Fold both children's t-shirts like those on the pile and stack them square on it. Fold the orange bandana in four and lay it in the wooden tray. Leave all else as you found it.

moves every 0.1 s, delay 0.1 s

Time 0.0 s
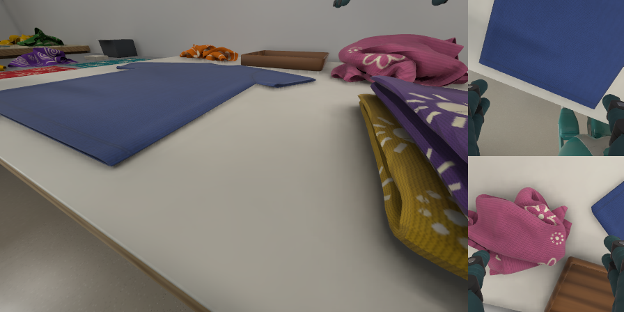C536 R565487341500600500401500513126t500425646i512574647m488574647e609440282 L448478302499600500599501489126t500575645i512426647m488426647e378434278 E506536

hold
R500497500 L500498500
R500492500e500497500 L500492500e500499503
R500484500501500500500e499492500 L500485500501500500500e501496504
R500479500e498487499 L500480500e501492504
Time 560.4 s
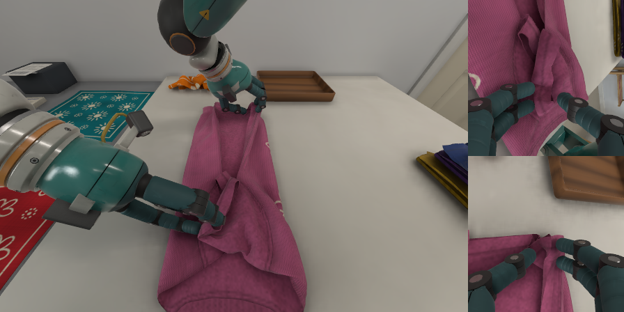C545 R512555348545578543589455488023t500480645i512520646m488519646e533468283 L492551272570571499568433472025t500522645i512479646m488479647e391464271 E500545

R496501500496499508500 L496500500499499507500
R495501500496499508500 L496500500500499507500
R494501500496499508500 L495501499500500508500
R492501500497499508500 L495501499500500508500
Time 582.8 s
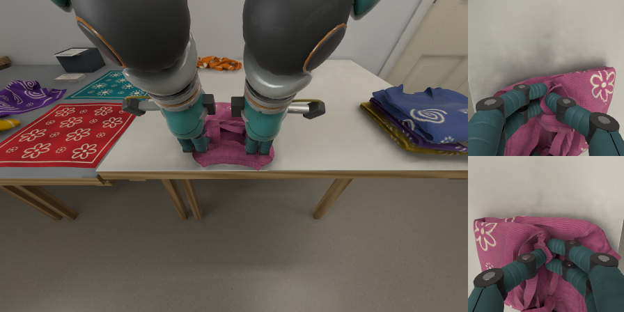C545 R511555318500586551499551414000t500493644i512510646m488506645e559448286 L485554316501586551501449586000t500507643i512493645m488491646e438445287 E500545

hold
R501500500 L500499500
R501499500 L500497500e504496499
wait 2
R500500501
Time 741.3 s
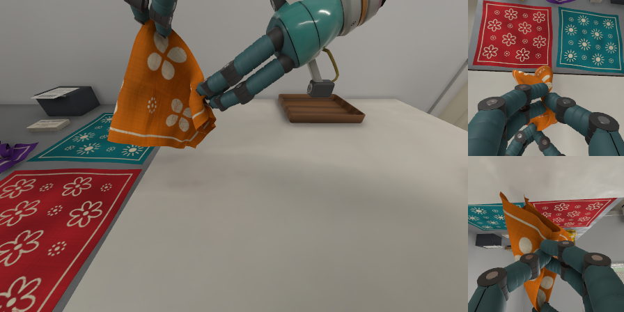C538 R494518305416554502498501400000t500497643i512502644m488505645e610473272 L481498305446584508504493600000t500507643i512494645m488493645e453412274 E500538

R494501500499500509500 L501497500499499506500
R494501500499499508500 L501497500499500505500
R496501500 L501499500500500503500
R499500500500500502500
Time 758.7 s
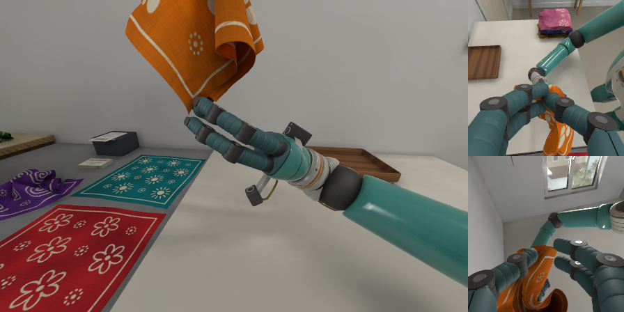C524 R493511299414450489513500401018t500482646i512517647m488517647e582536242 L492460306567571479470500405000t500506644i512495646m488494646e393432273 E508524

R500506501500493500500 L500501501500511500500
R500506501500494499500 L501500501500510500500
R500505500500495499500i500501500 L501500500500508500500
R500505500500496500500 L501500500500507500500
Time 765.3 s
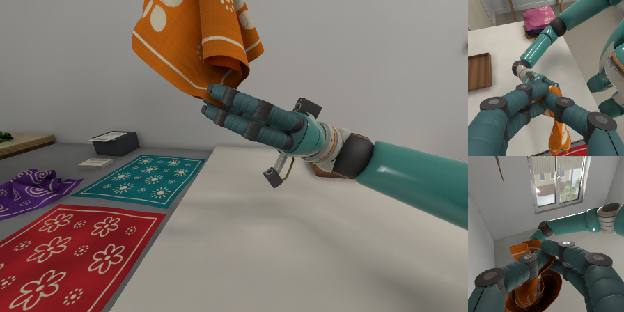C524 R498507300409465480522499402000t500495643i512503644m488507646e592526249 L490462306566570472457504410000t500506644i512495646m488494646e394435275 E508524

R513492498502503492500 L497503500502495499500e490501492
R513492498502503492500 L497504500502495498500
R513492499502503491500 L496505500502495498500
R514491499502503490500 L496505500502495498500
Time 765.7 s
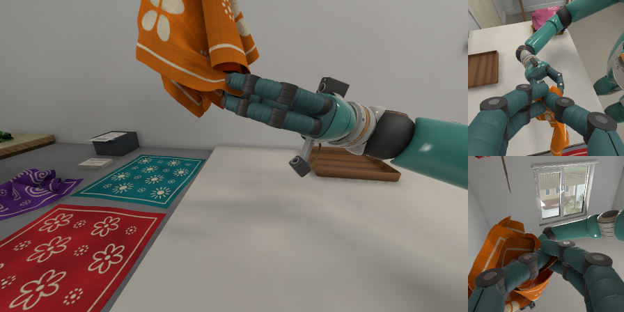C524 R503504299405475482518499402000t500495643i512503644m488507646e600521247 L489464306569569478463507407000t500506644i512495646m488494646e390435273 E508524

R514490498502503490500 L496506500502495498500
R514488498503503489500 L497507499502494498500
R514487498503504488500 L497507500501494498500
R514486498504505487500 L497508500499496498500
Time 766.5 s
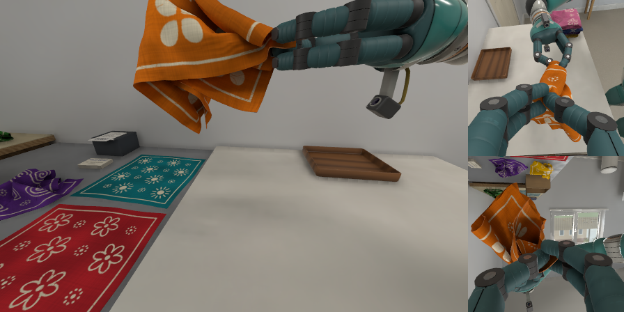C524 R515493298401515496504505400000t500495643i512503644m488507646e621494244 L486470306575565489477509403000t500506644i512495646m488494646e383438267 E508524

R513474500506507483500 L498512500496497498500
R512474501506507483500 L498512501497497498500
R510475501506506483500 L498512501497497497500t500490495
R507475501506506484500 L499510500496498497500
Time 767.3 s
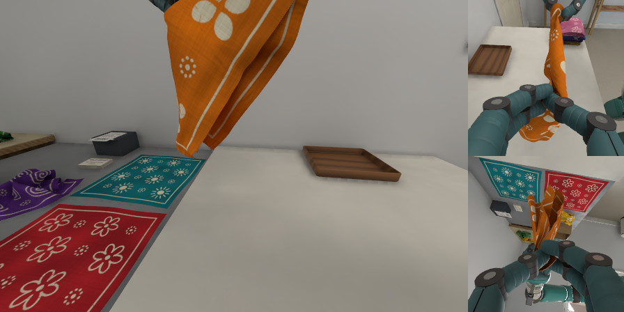C524 R523472299422559521492524403000t500495643i512503644m488507646e625455241 L485480307581558488485501401000t500505644i512500644m488493646e380444266 E508524

R499483504503501487500 L502505500500500498500
R498483503503501487500 L502505499500500498500
R498484503503501488500 L502504499500500498500
R497485504503501488500i500494497 L502504500
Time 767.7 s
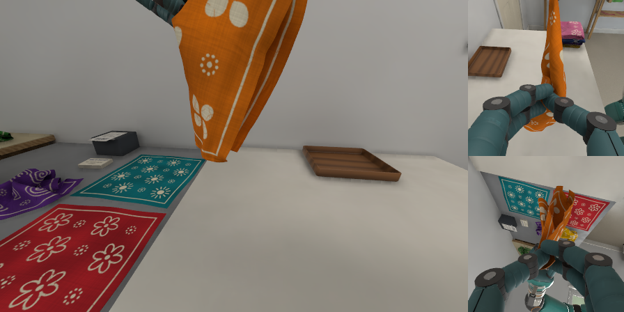C524 R523464301436573526495530405000t500495643i512503644m488507646e619446245 L486482306583555488485500401000t500505644i512500644m488493646e379444266 E508524

R497486504503501489500 L503504500500500499500
R497487504503501490500 L503504500500500498500
R497488504503501490500i500494498 L503503500
R496488503503501491500 L503503499500500499500
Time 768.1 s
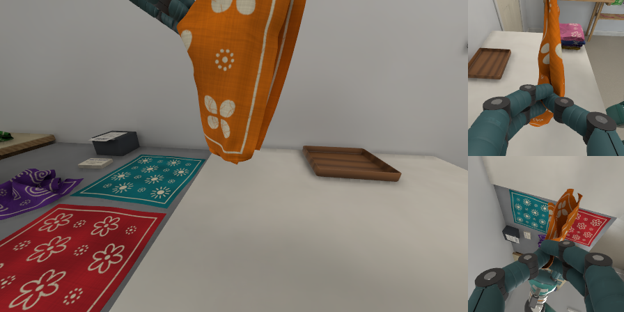C524 R523458303450581530499534406000t500496643i512502644m488508646e612438250 L487483306584553488485500401000t500505644i512500644m488493646e379446267 E508524

R495489503502501492500 L502502499500500499500
R496490504502501492500t500510495i500494497 L502502500500500499500
R495490504502501492500m500488495 L503502500500500499500
R495491503502501492500 L503502500500500499500
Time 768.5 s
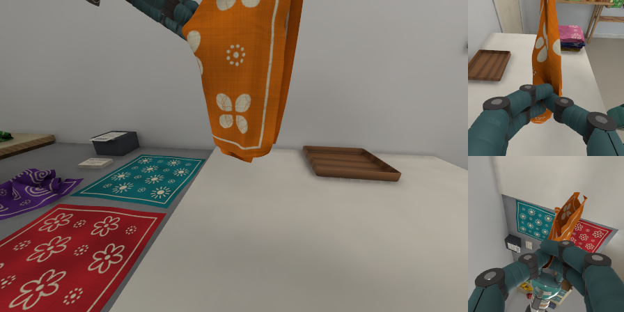C524 R521454304461586533503537407000t500496643i512502644m488508646e605432253 L488484306585551487485500401000t500505643i512500644m488493646e380446268 E508524

R497495502
hold
R501499500
hold
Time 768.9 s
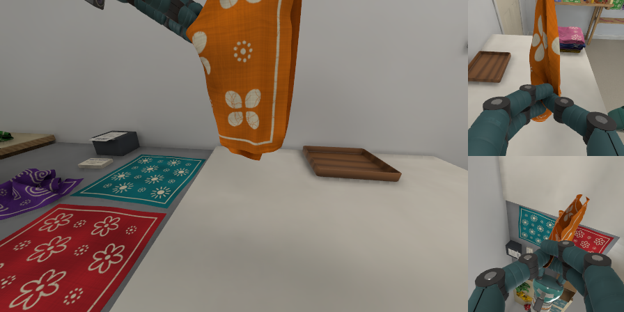C524 R520451305468588535505538408000t500496643i512502644m488508646e601428255 L489485306586550487485500401000t500505643i512500644m488493646e380447268 E508524

hold
E495492
E482473
E470454
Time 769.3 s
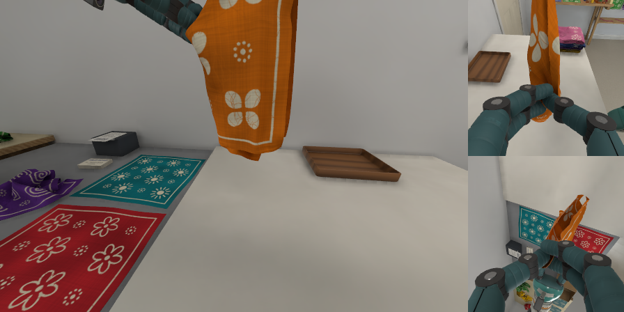C523 R519452305467588535506538408000t500496643i512502644m488508646e600429256 L488485306586550488487500401000t500505643i512500644m488493646e379447267 E507523

E468452
E478467
hold
hold
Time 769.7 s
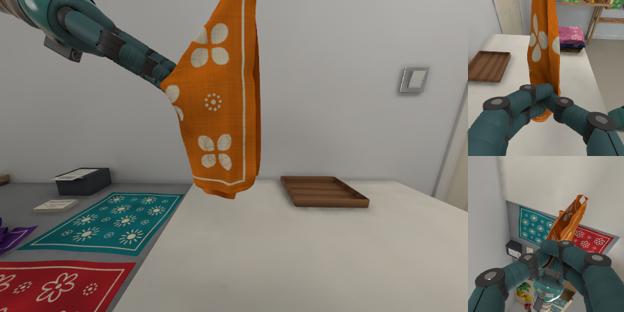C513 R510456307464588531516538409000t500496643i512502644m488508646e596433267 L479489304586550498498500400000t500505643i512500644m488493646e376451253 E501513

hold
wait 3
L501500500i500504498
Lt500496498i500499500m500505498
L502501499t500504501i500493502m500498500
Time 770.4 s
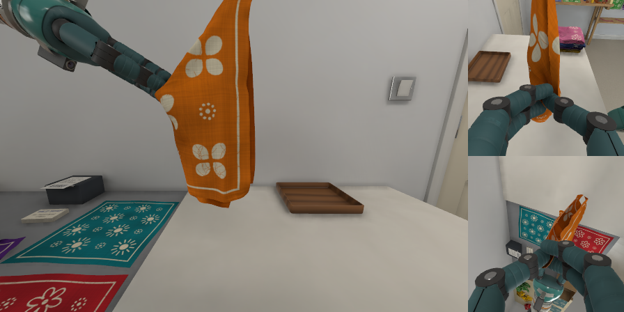C512 R509456307463588530517538409000t500496643i512502644m488508646e596433268 L479490304586550499499500400000t500505643i512500644m488493646e375452251 E500512

Lt500508502i500489502m500495501
L501501500t500511502i500486502m500491501
Li500492501m500493501
L500502500t500508501i500492501m500492501
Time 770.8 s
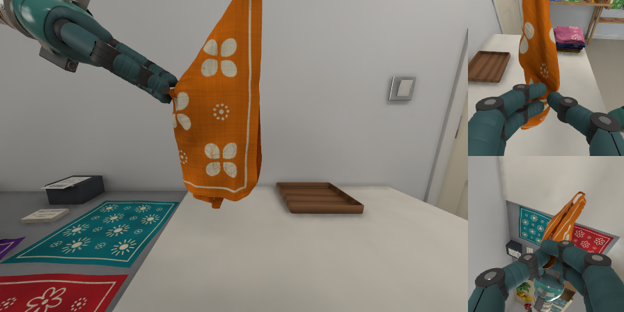C512 R509456307463588530517538409000t500496643i512502644m488508646e596433268 L479490304586550499499500400005t500512645i512490646m488489646e375452252 E500512

L500502500t500504500i500496500m500496500
L500503500499498500500t500504500i500495500m500496500
L498504500498496500500m500497500
L495505499497495500500t500502500i500497500
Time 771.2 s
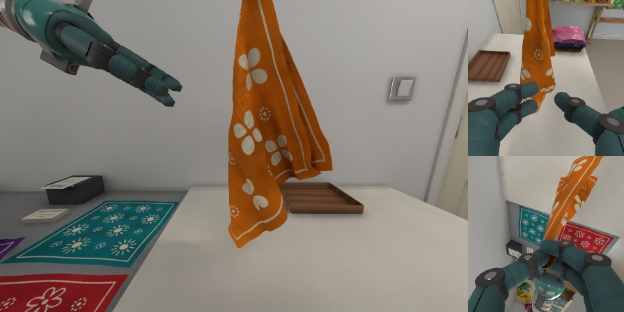C512 R509456307463588530517538409000t500496643i512502644m488508646e596433268 L479491304586550500500500400019t500519646i512483647m488483647e375452252 E500512

L493507498497495500500t500502500i500497500m500498500
L490510497497495500500i500498500
L489511497497495501500t500502500m500498500
L488511497497495501500i500499500
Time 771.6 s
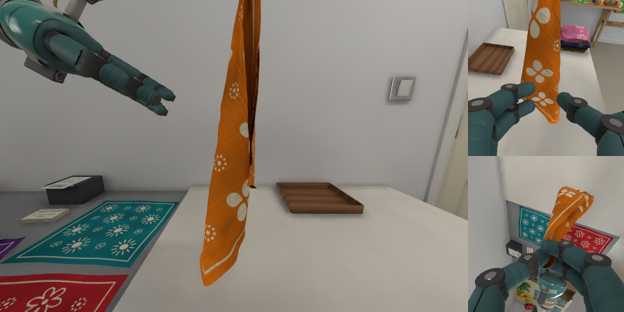C512 R509456307463588530517538409000t500496643i512502644m488507646e596433268 L476494303586551504508495400024t500521646i512480647m488480647e373453248 E500512

L488512497498495500500i500499500
L488511497498496500500
L489510497498497501500t500501500i500499500m500499500
L489510497498497501500
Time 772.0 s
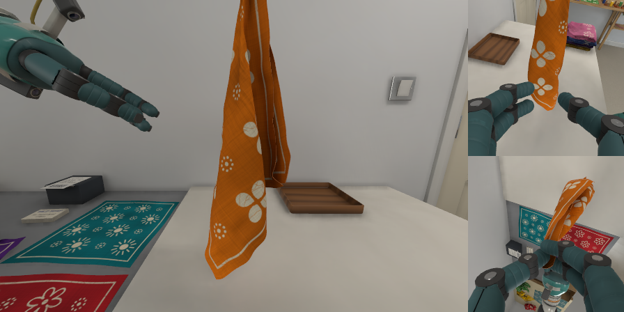C512 R509456307463588530517538409000t500496643i512502644m488508646e596433268 L470500302585552509516491402027t500522646i512479647m488479647e370454243 E500512

L491509498499497500500
L495505499499498500500
hold
L500500500
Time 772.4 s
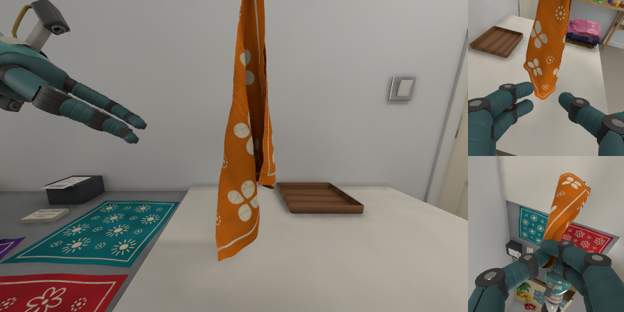C512 R509456307463588530517538409000t500496643i512502644m488508646e596433268 L467503301585552511519489402028t500523646i512478647m488478647e369454241 E500512

hold
hold
hold
hold
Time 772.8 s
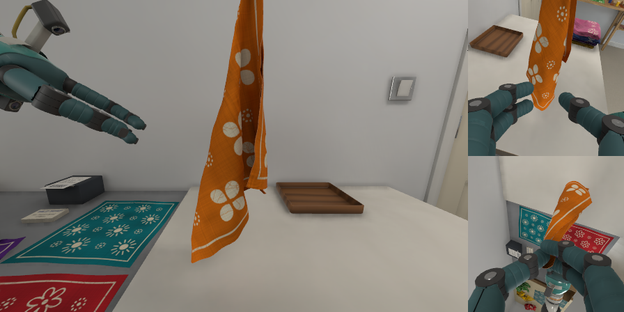C512 R509456307463588530517538409000t500496643i512502644m488507646e596433268 L467503301584552511519489402028t500523646i512478647m488478647e369454241 E500512

hold
hold
hold
hold
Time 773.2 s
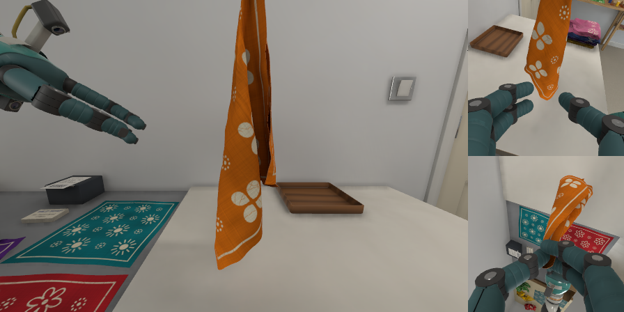C512 R509456307463588530517538409000t500496643i512502644m488507646e596433268 L467503301584552511519489402028t500523646i512478647m488478647e369454241 E500512

E500496
E500480
E500460
E500450
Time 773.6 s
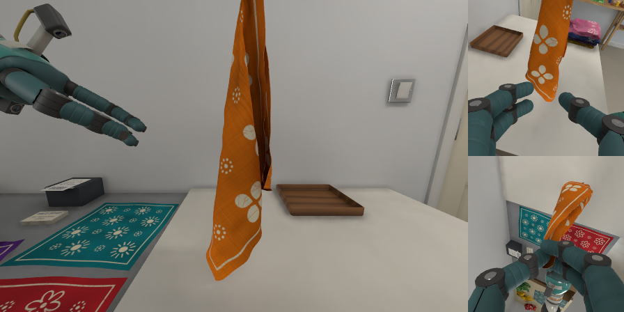C511 R509457307463588530517538409000t500496643i512502644m488508646e596434268 L467503301584552511519489402028t500523646i512478647m488478647e369455241 E500511

E500460
hold
hold
hold
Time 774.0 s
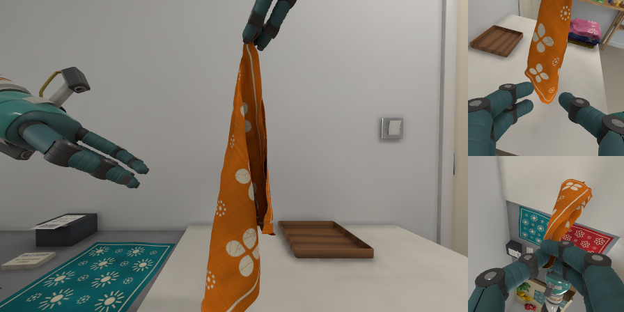C501 R509461308463588530517538409000t500496643i512502644m488508646e596438269 L467507302584552511519489402028t500523646i512478647m488478647e369459242 E500501

hold
hold
hold
hold
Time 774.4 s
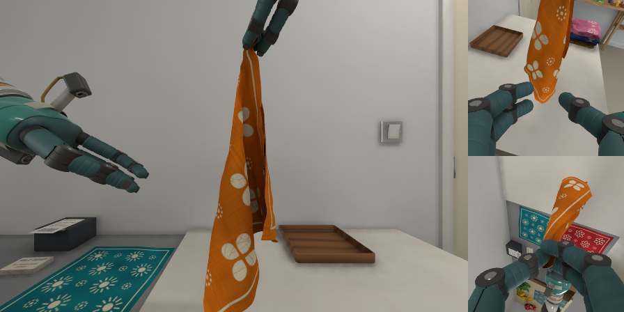C500 R509461308463588530517538409000t500496643i512502644m488508646e596438270 L467508302584552511519489402028t500523646i512478647m488478647e369459242 E500500

hold
R500500500502496498500 L500501499
R500500501503493497500 L501502499501499500500
R500500501504492497500 L501502499501498499500
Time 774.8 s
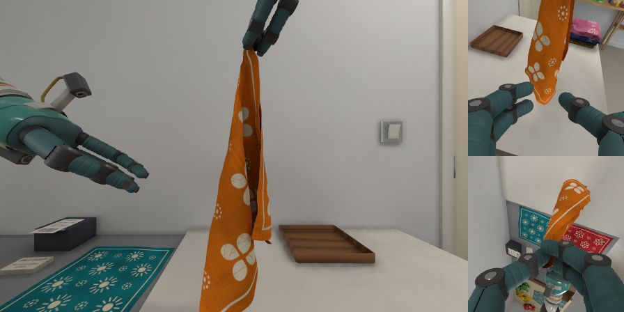C500 R509461308463588530520539410000t500496643i512502644m488507646e596438270 L467508302584552511519489402028t500523646i512478647m488478647e369459242 E500500

R500500501504491497500 L501502499501498499500
R500500501504490496500 L501503498501498499500
R500500501504490496500 L501503498501498499500
R500500501504490496500 L501503498501497499500
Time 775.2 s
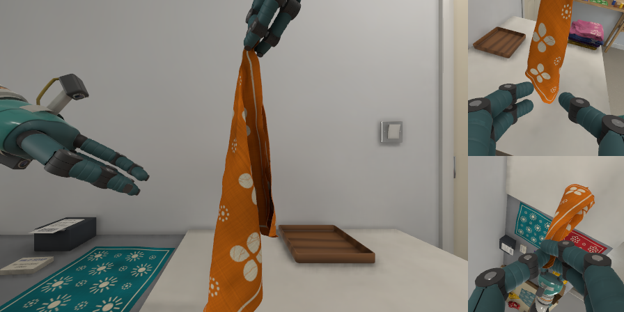C500 R509461309464588531534543416000t500496643i512502644m488507646e595439270 L468509302585551514522491403028t500523646i512478647m488478647e368460241 E500500

R500500501505489496500e500499499 L501503498501497499500
R500500500505488496500 L501504498502497499500
R501500500505487495500 L501504498502497499500
R501501502506486495500 L501505498501497499500
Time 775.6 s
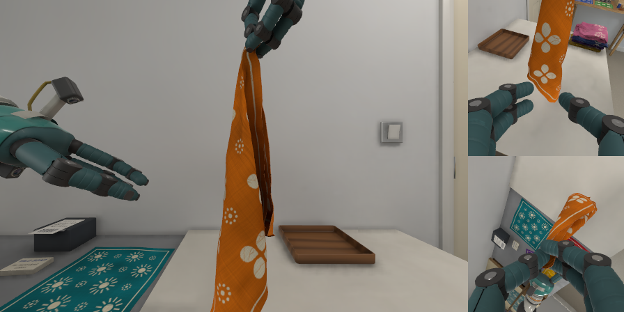C500 R509462309464588531553546429000t500496643i512502644m488507646e595440271 L468511301585549520527493404028t500523646i512478647m488478647e368460239 E500500

R500500502506485495500 L501504498501497499500
R501500501506485494500 L502504497502497499500
R501500501507485494500 L502505497502497499500
R500499501507484494500 L502505497502497499500
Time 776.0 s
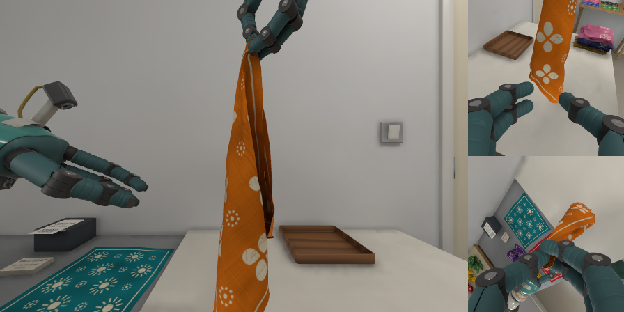C500 R509462310465589531569546444000t500496643i512502644m488507646e594441271 L469513300585547524530494405028t500523646i512478647m488478647e367461238 E500500

R500500501507483494500 L502505497502497499500
R500500502507483494500 L501505498502496499500
R501500502507484493500 L502505497501496499500
R501500501507484494500 L502505497501496499500
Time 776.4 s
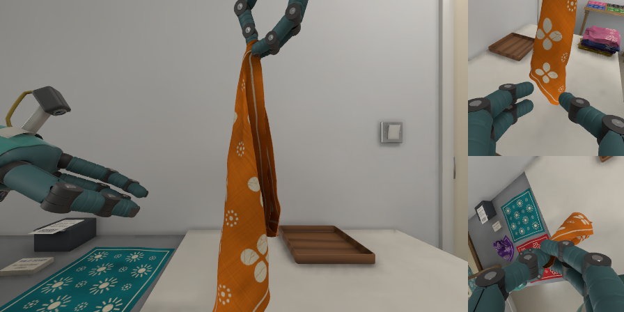C500 R509462310465588531584544469000t500496643i512502644m488507646e594442272 L470515299584545530535496406028t500523646i512478647m488478647e366462237 E500500

R500500501507484494500 L502504497502497499500t500499500i500501500m500501500
R500500501506485494500 L501504497502497499500
R500499501506485494500 L502504497502497499500
R500500501506486495500 L502505498502497499500
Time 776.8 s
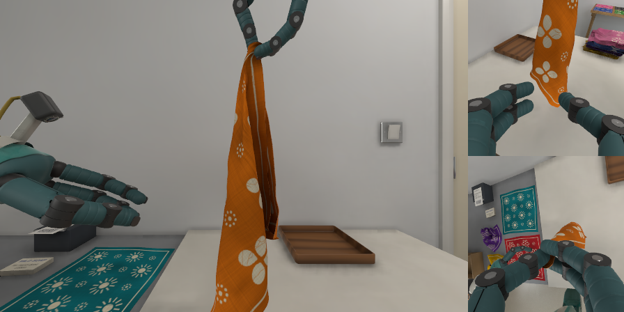C500 R510462311467589532593537495000t500496643i512502644m488507646e593442273 L470517298583543535540498408027t500523646i512479647m488478647e366463236 E500500

R501500501505487495500 L502504498501497499500
R501500501505488495500 L501503498501497499500
R500500501505488496500 L501503498501498499500
R500500501505489496500 L501504498501498499500
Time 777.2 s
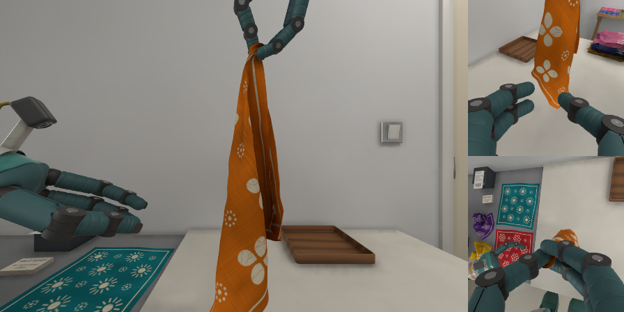C500 R510461311467588533594529517000t500496643i512502644m488507646e593443273 L471518297582541540544499410027t500522646i512479647m488479647e366464236 E500500

R500500501504490496500 L502503498501498499500
R500500501504490497500 L502503498501498499500
R500500501504491497500 L501503498501498499500
R500500501503492497500e501498499 L501503498501498499500e501499502
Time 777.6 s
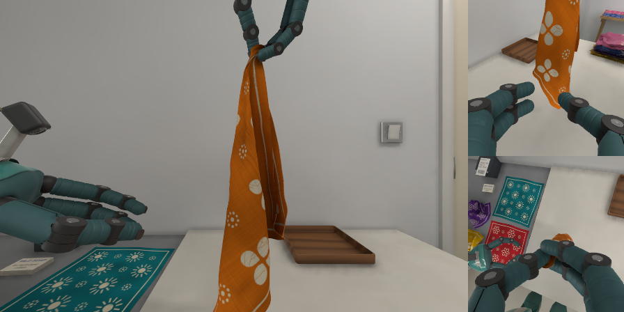C500 R510462312467588533591522534000t500496643i512502644m488507646e593444274 L472520296581539543547499412027t500522646i512479647m488479647e366465237 E500500

R500500500503492497500 Le502496503
L501501500501499500500
hold
R500501501500500500500
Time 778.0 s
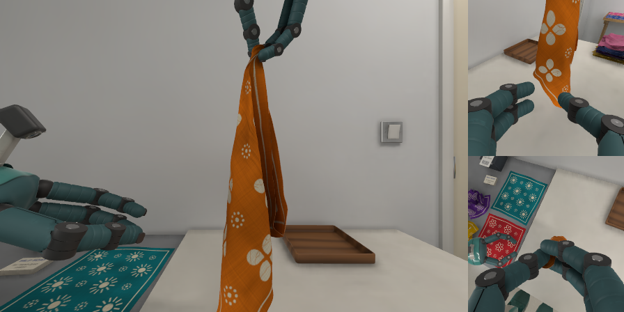C500 R510461312467588534588516545000t500496643i512502644m488507646e593443273 L472520296581538546549500413027t500522646i512479647m488479647e366465237 E500500

R500500500
hold
E500507
E500522
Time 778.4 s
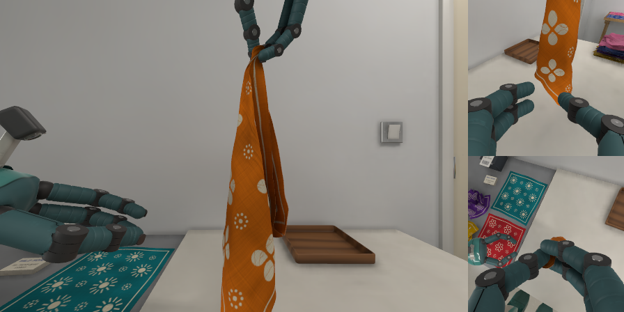C500 R510461312467588534588516545000t500496643i512502644m488507646e593443274 L472521296581538546549500413027t500522646i512479647m488479647e366465238 E500500

E500534
E500531
hold
hold
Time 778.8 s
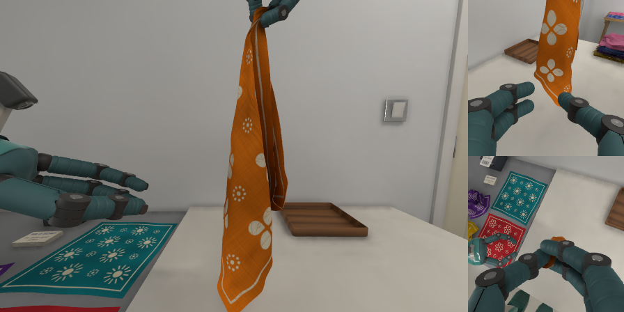C507 R510459311467588534588516545000t500496643i512502644m488507646e593441273 L472518295581538546549500413027t500522646i512479647m488479647e366462237 E500507

hold
hold
hold
hold
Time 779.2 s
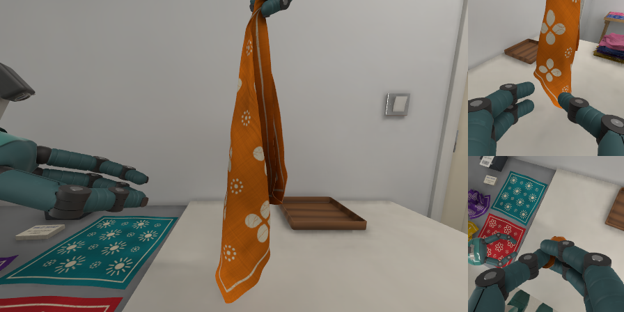C508 R510458311467588534588516544000t500496643i512502644m488507646e593440273 L472517295581538546549500413027t500522646i512479647m488479647e366461237 E500508

hold
hold
hold
hold
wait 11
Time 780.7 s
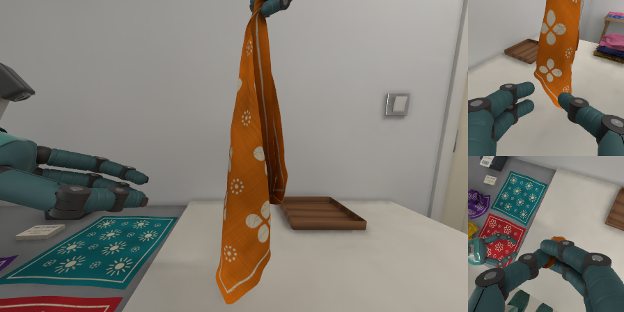C508 R510458311467588534588516544000t500496643i512502644m488507646e593440273 L472517295581538546549500413027t500522646i512479647m488479647e366461237 E500508

hold
hold
hold
hold
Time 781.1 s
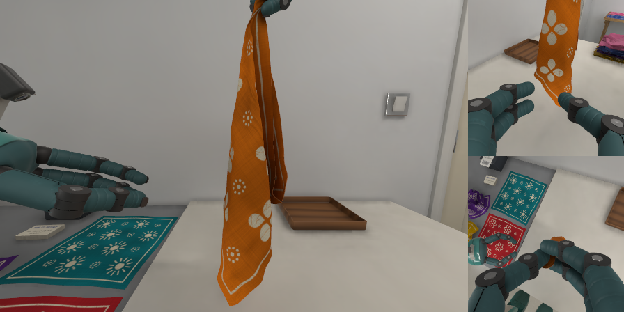C508 R510458311467588534588516544000t500496643i512502644m488507646e593440273 L472517295581538546549500413027t500522646i512479647m488479647e366461237 E500508

hold
hold
R500500500499504501500
R500500501498507502500
R500500501498508503500
